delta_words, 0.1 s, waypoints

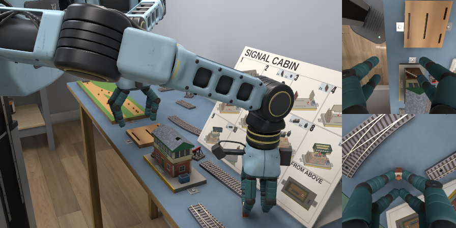R 164 418 554, 0 100 0, 10 0 100, 7, tips 19 -12 131, 19 11 132, -19 6 130, -19 -6 130. L -96 342 823, 1 100 0, 89 -1 45, 69, tips 18 42 131, 19 -42 131, -19 -42 131, -19 42 131. Base. Camera 1310, 0 38 93, 100 1 0

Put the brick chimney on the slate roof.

R left 2 up 18 away 1 ccw 1 close 7t500507497i500488495m500493496r500507496 L right 1 tipaway 0 close 1t500500500m500501500r500500500 B500500499
